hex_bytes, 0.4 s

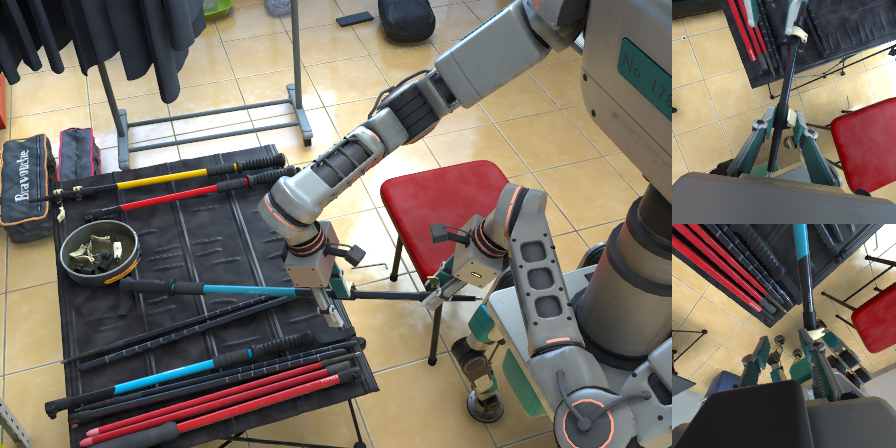R 6 977 718, 28 96 1, 22 -7 97, 51. L 181 958 732, -38 91 13, 22 -4 97, 30. Camera 1166, 0 73 69, 100 0 0

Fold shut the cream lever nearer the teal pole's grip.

7FA8346E8800800800A73800800800800800800FFF
